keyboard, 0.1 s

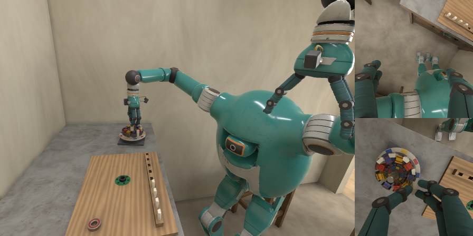R -206 357 861, 0 100 -1, 61 -1 -79, 6, tips 0 -11 146, 12 16 146, -12 9 147. L 279 106 354, 0 100 0, -60 0 80, 126, tips 0 75 145, 12 -74 147, -12 -74 147. Base. Camera 1286, 3 34 94, 100 -8 0

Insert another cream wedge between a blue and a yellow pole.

R> w1 x6
